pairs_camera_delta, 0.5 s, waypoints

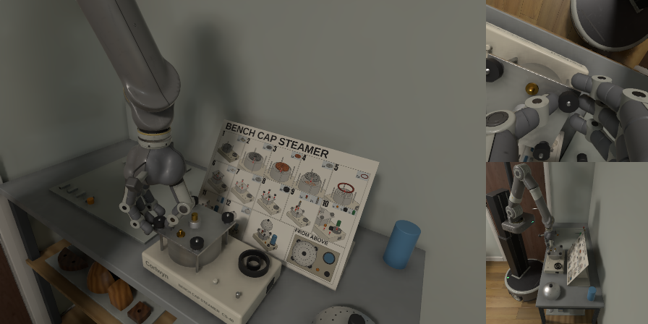R -175 119 627, -7 89 45, -98 -16 15, 22, tips 0 -22 174, 30 14 175, 0 24 178, -30 15 175. Base. Camera 1342, 7 -89 -45

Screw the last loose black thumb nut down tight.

position x=-1 y=+0 z=-1 rotation rx=-4.1 ry=+55.4 rz=+28.3 grip=-15 thumb thumb_x=+0 thumb_y=+9 thumb_z=-3 index index_x=+0 index_y=+0 index_z=+1 middle middle_x=+0 middle_y=-10 middle_z=-3 ring ring_x=+0 ring_y=+0 ring_z=+1 | base forward=+0 left=+0 turn_left=+0.0
